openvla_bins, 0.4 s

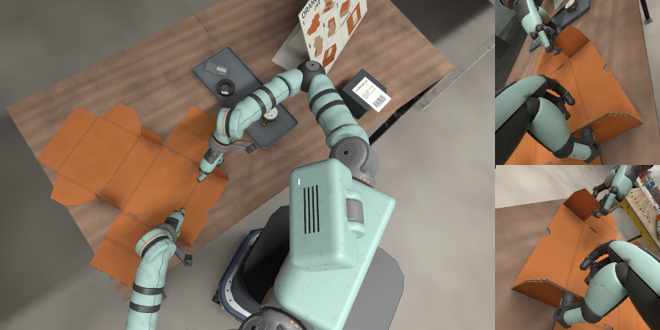R -109 18 1178, -7 29 95, -67 70 -26, 26, tips 16 14 90, 13 68 92, 5 37 62. L -197 180 1107, -12 40 91, -22 88 -42, 26, tips 16 -14 90, 13 -68 92, 5 -37 63. Base. Camera 1179, 12 -34 -93

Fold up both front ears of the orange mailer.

127 133 124 88 93 135 93 126 126 128 128 128 128 128 128 128 132 122 128 181 142 130 90 127 131 129 128 128 128 128 128 128 128 128 128
